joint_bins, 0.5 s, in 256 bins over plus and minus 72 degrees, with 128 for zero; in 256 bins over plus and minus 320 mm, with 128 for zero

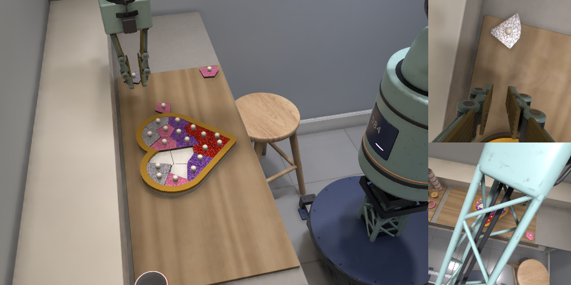R joints 19 43 100 2 38 64, 777 -253 88, 0 2 -100, -100 -9 0, 24. Torso joints 78. Base. Camera 772 752 783, -15 -70 -70, -98 22 -1

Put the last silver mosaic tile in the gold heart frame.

138 134 118 128 132 131 35 128 128 128 128
